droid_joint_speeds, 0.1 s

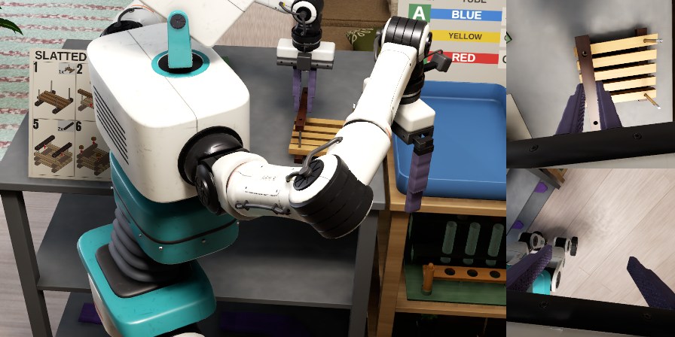R joints 0 119 34 117 -48 103 -139, 293 -329 1187, 0 0 -100, 0 -100 0, 128. L joints 103 50 -111 97 -83 78 100, 482 270 932, 0 0 -100, 81 -58 0, 19. Torso joints 383. Base. Camera -392 -1202 2033, 36 71 -60, 89 -45 0

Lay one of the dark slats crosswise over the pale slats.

[0.00, 0.00, 0.00, 0.00, 0.00, 0.00, 0.00, 0.00, -0.05, -0.01, -0.01, 0.00, -0.03, -0.05, 0.01, 1.00, 0.000, 0.000, 0.000, 0.00]
